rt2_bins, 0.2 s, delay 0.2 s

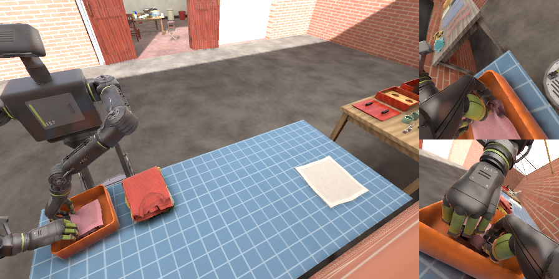R 491 -86 824, -13 30 -95, -9 95 31, 5, tips 17 36 124, 22 57 126, 4 57 125, -13 57 123, -29 57 110. L 405 -89 825, 9 20 -98, -10 98 19, 4, tips 13 -38 123, 22 -56 126, 4 -57 125, -13 -55 122, -28 -56 110. Base. Camera 1025 248 1607, -65 35 -68, 48 88 0

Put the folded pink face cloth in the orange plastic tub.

0 129 127 130 128 128 128 197 128 127 128 128 127 128 128 128 128 128 129 128 128 128 127 129 126 129 128 128 129 201 128 128 128 128 129 128 128 128 128 128 126 129 128 127 128 128 128 128
